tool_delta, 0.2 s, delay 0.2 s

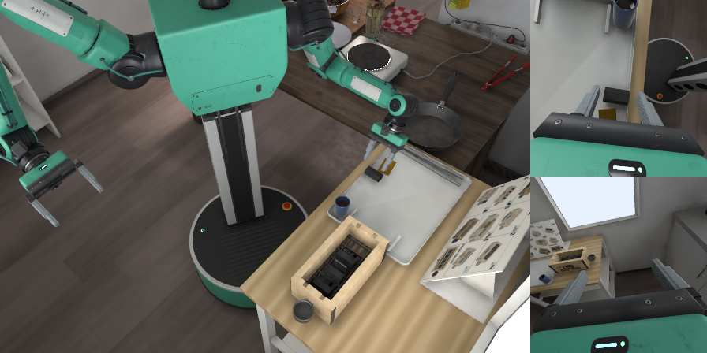R -482 815 590, 69 40 -60, -66 1 -75, 110. L 297 1154 963, -33 88 -33, -70 0 71, 62. Base. Camera 1242, -5 78 62, 100 6 0

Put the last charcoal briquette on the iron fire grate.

R500500500 L495502501500499500500 B500500500
